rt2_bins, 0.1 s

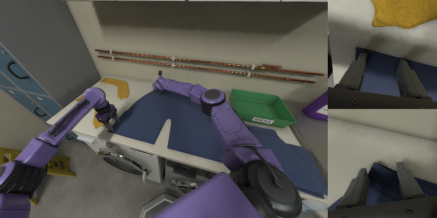R 806 -308 21, 73 -14 -67, -20 -98 -1, 49. L 589 61 15, -6 -7 -100, 75 -66 0, 54. Base. Head -26 46. Camera 121 -35 534, 63 -30 -72, -43 -90 0

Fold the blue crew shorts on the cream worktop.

0 128 128 128 128 127 128 129 128 128 128 128 128 128 112 128 128 128 128 128
